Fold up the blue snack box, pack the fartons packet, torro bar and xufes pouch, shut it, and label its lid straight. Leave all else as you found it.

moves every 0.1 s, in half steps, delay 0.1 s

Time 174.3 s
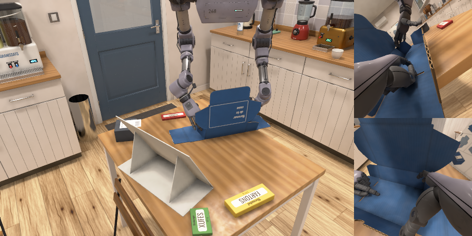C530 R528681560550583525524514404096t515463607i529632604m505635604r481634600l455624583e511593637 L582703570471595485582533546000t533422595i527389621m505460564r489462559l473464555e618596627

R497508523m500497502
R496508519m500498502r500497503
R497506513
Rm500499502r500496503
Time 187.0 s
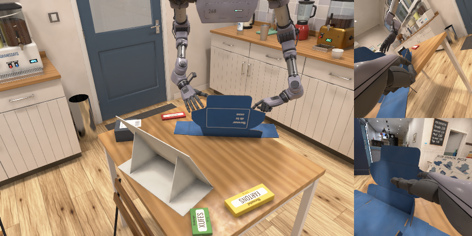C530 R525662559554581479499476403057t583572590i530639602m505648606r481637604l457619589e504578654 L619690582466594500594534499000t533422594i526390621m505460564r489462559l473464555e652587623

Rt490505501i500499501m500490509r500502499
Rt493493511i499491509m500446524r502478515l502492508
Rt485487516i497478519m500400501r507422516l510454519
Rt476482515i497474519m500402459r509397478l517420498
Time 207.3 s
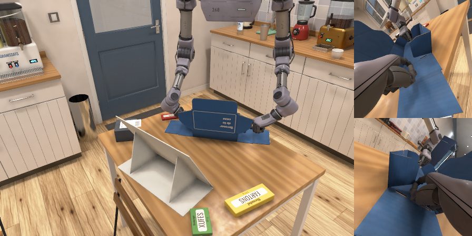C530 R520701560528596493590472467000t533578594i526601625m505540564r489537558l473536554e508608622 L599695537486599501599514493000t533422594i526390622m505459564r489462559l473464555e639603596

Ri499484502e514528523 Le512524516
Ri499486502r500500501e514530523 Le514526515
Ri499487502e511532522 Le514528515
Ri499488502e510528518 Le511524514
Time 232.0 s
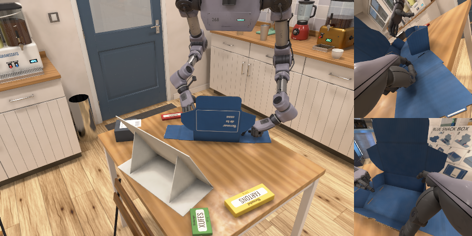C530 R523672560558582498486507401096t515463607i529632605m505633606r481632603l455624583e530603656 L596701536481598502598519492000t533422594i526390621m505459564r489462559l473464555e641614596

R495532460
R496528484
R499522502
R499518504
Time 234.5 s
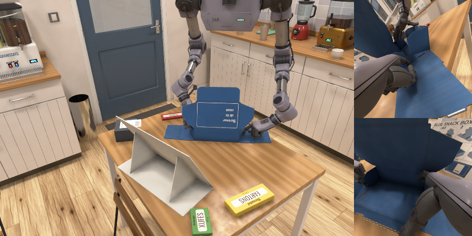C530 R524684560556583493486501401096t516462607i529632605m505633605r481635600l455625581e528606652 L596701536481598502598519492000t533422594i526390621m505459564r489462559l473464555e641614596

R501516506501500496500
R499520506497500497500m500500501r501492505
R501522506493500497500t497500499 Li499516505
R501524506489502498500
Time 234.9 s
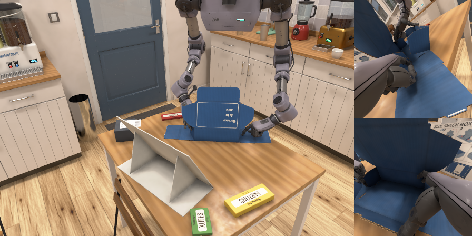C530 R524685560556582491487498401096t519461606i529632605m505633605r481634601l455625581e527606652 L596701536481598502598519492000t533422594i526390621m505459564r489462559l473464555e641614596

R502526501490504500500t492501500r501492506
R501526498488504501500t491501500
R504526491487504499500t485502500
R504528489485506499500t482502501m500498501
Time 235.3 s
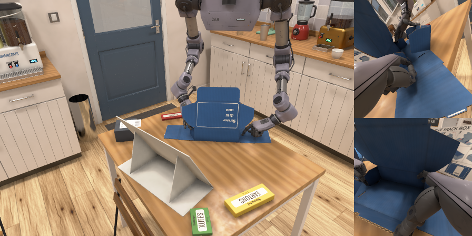C530 R523686561555583488489493401096t526460605i529632605m505634605r481633601l455625581e525606653 L596700536481598502598519492000t533422594i526390622m505459564r489462559l473464555e641614596

R505526488485506499500t479503501
Rt477504501r501492506
R499500496500500500500t475504501m500497501 L500500498500500500500i499515504
Rt473505501r501491507
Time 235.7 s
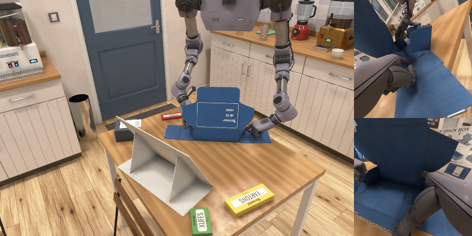C530 R523687561555582487489492401096t529460605i529632605m505634605r481634601l455625581e524606654 L596701536481598502598519492000t533422594i526391622m505459564r489462559l473464555e641614596

R503504495m500498501r501491506 Li499513503
Li500507502
Li500505501
R499508494t490503500m500501500 Li500504501
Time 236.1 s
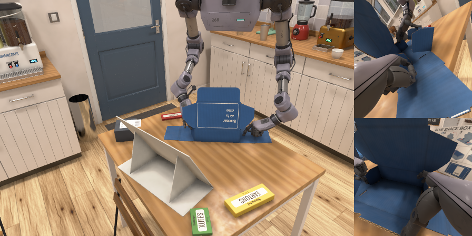C530 R523685561555583490489495401096t512462606i529632604m505632606r481630604l455625581e525606654 L596700536479598503597522493000t533422594i526398624m505459564r489462559l473464555e642614595

Rt491503500r500496502 Li500503501
R499504494498500499500t492503500 Li500502500
R503488493507500494500t493503500m500501499r500497502 Li500501500
R502470489515500492500r500497501 Li501500500
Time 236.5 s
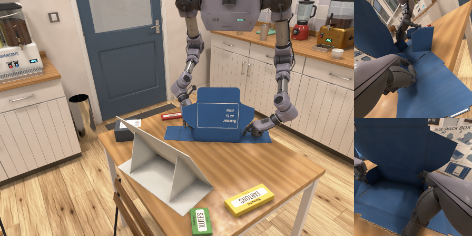C530 R523685561555583490489496401096t510463606i529632604m505632607r481630604l455625581e525606654 L596700536479598502598521493000t533422594i526397624m505459564r489462559l473464555e642614596

R500456484517500492500t498501500r500498501 Li500502501
R496448476513500495500t506497499r500500499 L500504502i500501501
R496454466508500498500t509496499m500501499r500503499 Li500501500
R495466462t509497499r500504498 Li500501500
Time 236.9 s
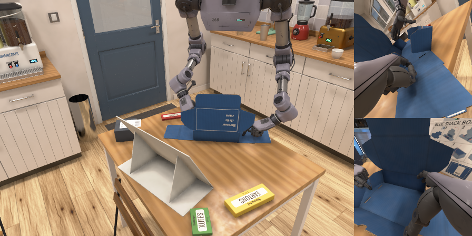C530 R523676558559581499489507401096t508465607i529632604m505633606r482628604l455625581e528607651 L596700536480598502598520492000t533422594i526395623m505459564r489462559l473464555e641614596

R498482474r500504498 Li501499499
Li501498500
Li501498499
Li501498499
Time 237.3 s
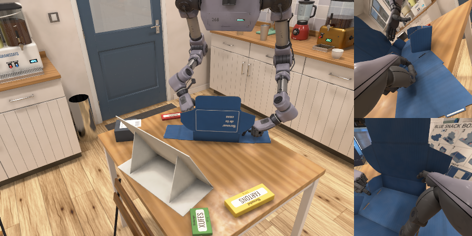C530 R523672553559581500489508401096t515463607i529632604m505634605r481632602l455625581e530608647 L596700536480598502598520492000t533422594i526393622m505459564r489462559l473464555e641614596

Li501498499
R498504500500502500500
R496516499504504501500
R495526497507504503500
R497528497 Li500499500
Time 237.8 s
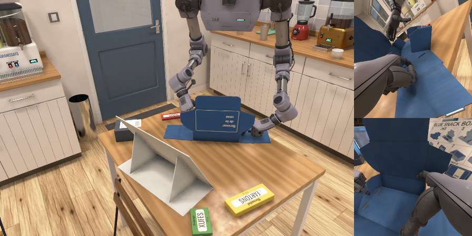C530 R522675553558581500487509401096t515463607i529632604m505634605r481633602l455625581e530608647 L596700536480598502598520492000t533422594i526390621m505459564r489462559l473464555e641614596

R500526500
R499524502
R500522502
R502514508m500499501
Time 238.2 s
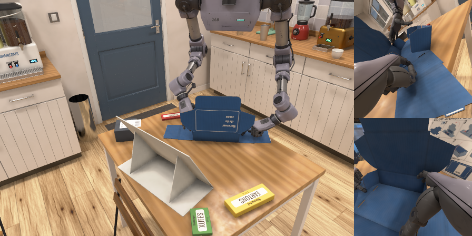C530 R522680553558582501486510401096t515463607i529632604m505634605r481633602l455625581e529610645 L596700536481598502598520492000t533422594i527389621m505459564r489462559l473464555e641614596

R503508514 Li500501500
R502506518
R502506518
R503508520
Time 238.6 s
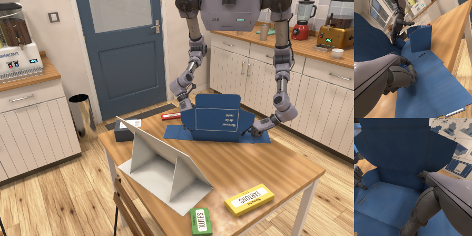C530 R522681556557582500487510401096t515463607i529632604m505634605r481634602l455625581e529609646 L596700536481598502598520492000t533422594i527389621m505459564r489462559l473464555e641614596

R505510519
R503512520r500498501
R502514516 L502494500
R503516512503502497500 L508472500i500501501
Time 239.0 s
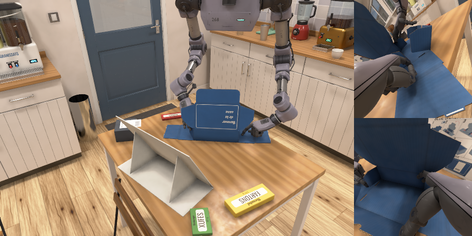C530 R523682559557582499487508401096t515463607i529632604m505634605r481635600l455625581e529607649 L596700536481598502598520492000t533422594i527389621m505459564r489462559l473464555e641614596

R504518507r500496503 L517456510498498500500
Rm500498502r501495504 L533464546492488508500
Rr501493505 L544482582485478514500
Rr501492506 L547494604481474517500
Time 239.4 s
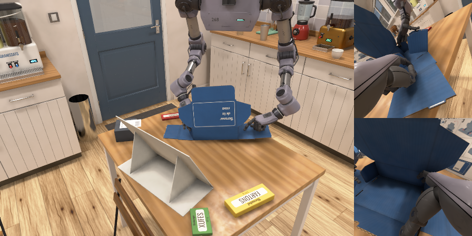C530 R522684559557582498486507401096t515463607i529632604m505632606r481637599l455625581e528607650 L600693541478597498597522497000t533422594i526390622m505459564r489462559l473464555e648610602

Rr501492506 L536498609478474520500i500500499
Rm500501499r501491507 L515500605476480520500
L499500607475484518500
Rm500502499r501491507 L480502607475484518500i500499500
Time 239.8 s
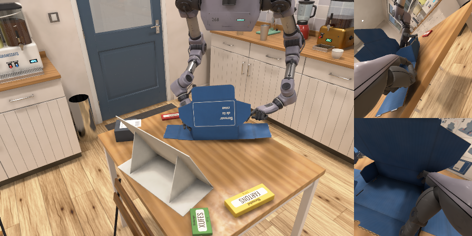C530 R523684560557582498485507401096t515463607i529632604m505631607r481635599l455625581e529607650 L605692562467592478593535507000t533422594i526391621m505459564r489462559l473464555e661595618

R502506501m500503498r501490507 L463504597475486518500
Rm500504498r501490508 L438504578477486518500
L417506557483488516500
Rr501489508 L403508531487490513500
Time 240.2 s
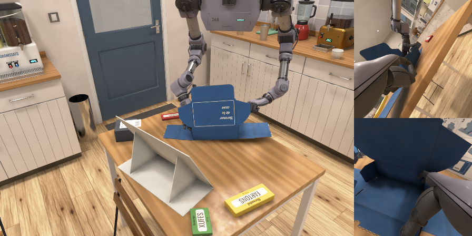C530 R523684560557582498485508401096t515463607i529632604m505631607r481635600l455625581e529607650 L596693580461583460588547511000t533422594i526390621m505459564r489462559l473464555e655590628

Rm500504497 L399510509488494511500
L402512484494498508500
Rm500504497 L417512468
Rr501489507 L453508474
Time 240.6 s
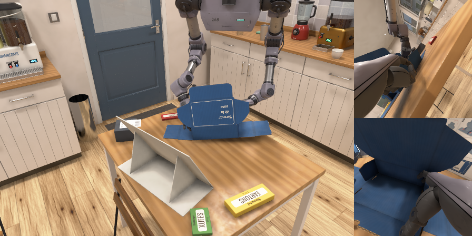C530 R523684560557582498485508401096t515463607i529632604m505633606r481633602l455625581e529607650 L575695580457577453584554511000t533422594i526390621m505459564r489462559l473464555e637596632

L486502491
hold
Rr501491506
Rm500503498
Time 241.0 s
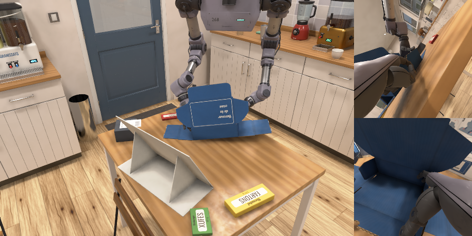C530 R523684560557582498486508401096t515463607i529632604m505633605r481632602l455625581e529607650 L571695578457577453584553511000t533422594i526390621m505459564r489462559l473464555e632598631

hold
hold
R506502501r501492506
R509500502505498497500
R511498502m500502498r501492505
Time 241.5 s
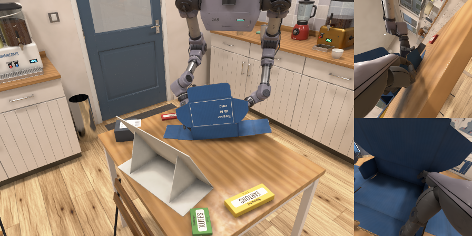C530 R523684560557582499486508401096t515463607i529632604m505634605r481632603l455625581e529607650 L571695578457577453584554511000t533422594i526390621m505459564r489462559l473464555e632598631

R510498500503498497500r501492505
R508498498
R506498499501496496500r501493504
R506498499r501494504
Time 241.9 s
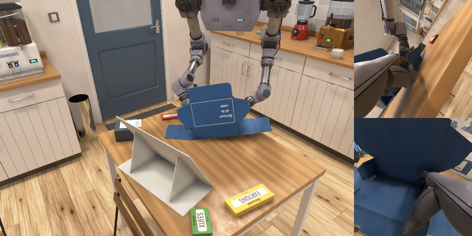C530 R524683560557582500487510401096t515463607i529632604m505633605r481631603l455625581e531607649 L572695578457577453584554511000t533422594i526390621m505459564r489462559l473464555e632598631

R503498497
R503498497501498498500r500496503
R502500500
Rr500497502
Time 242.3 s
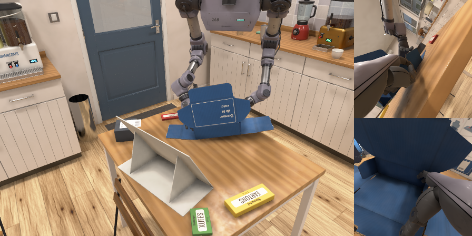C530 R525683559558582502489510401096t515463607i529632604m505633605r481630604l455625581e531607648 L572695578457577453584554511000t533422594i526390621m505459564r489462559l473464555e632598631

Rm500502499
Rr500498502
Rm500502499
R500500500r500498502 L503500503
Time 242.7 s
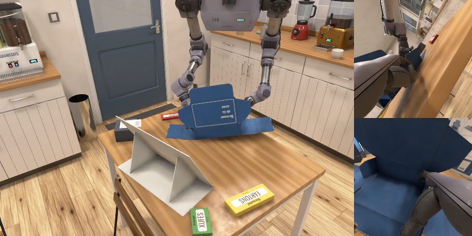C530 R525683559558582502489510401096t515463607i529632604m505634605r481631603l455625581e531608648 L572695578457577453584554511000t533422594i526390621m505459564r489462559l473464555e632598631

L507502513
Rr500498501 L512504524
Rr500499501 L513504530
L512502524
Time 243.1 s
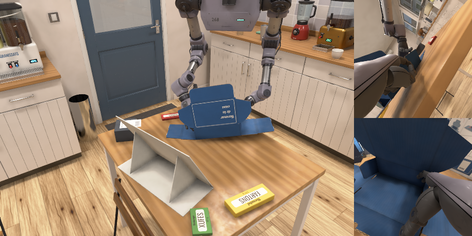C530 R525683559558582502489510401096t515463607i529632604m505634605r481631603l455625581e531608648 L573696581457577453584553511000t533422594i526390621m505459564r489462559l473464555e633597631

Rm500501499r500499501 L508500515
hold
Rr500499501 L500500500
hold
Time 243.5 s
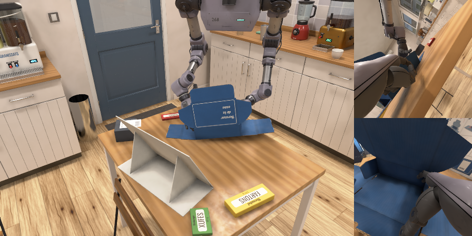C530 R525683559558582502489510401096t515463607i529632604m505634605r481632603l455625581e531608648 L574696584457577453584554511000t533422594i526390621m505459564r489462559l473464555e634597632

Rm500500499r500499500
hold
R495500497 B498501500
R490500492 B495504500
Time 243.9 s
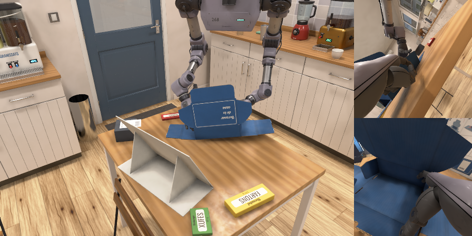C530 R525683559558582502489510401096t515463607i529632604m505633605r481632602l455625581e531608648 L574696584457577453584554511000t533422594i526390621m505459564r489462559l473464555e634597632

R485500489r500500501 B492506500
R485500487 B491508500
R480500486 B490508500
R478500485 B489508500
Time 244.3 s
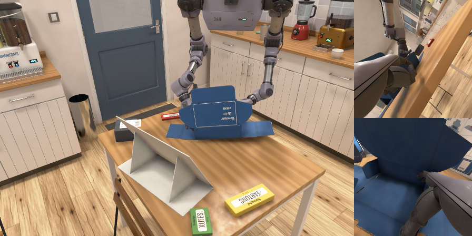C530 R525683559558582502489511401096t515463607i529632604m505633605r481633602l455625581e530609649 L578696586457577453584554511000t533422594i526390621m505459564r489462559l473464555e637597634

R478500487m500501500 B489508500
R481500488 B491508500
R488500491 B493506500
R492500492 B496503500
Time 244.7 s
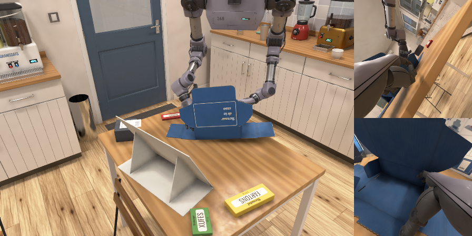C530 R525683560558581502489511401096t515463607i529632604m505634605r481633602l455625581e530611651 L582696589457577453584553511000t533422594i526390621m505459564r489462559l473464555e642597637

hold
Rm500499500r500498501
hold
hold
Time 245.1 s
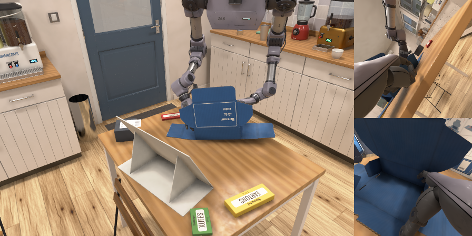C530 R525683559558582502489510401096t515463607i529632604m505633605r481633602l455625581e530611651 L583696589457577453584554511000t533422594i526390621m505459564r489462559l473464555e643597638

R502500500501500504500 L513462493499512494500
R504500499502500510500 L520424481500524490500
R508502500500500510500 L519412457499530486500
R506502501500500510500 L507424435499530486500
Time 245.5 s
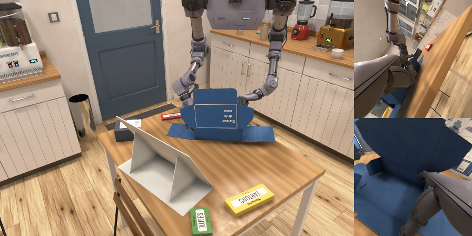C530 R526683559554584503489511401096t515463607i529632604m505633605r481632602l455625581e532611650 L585686587456579458587550502000t533422594i526390621m505459564r489462559l473464555e645592642

R502502500500500510500m500501500 L495430419499530486500
R505502497503500512500 L494434415499530486500
R506502499503500512500r500500501 L494436415499530486500
R506502499500500510500 L495440419499528486500
